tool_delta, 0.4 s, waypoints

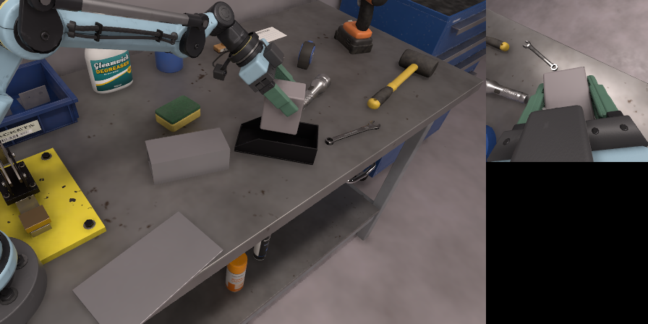R 133 440 629, 73 67 -13, -17 0 -99, 64. Camera 578, 5 71 70, 100 -8 0

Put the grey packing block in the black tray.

R464500531500500500478
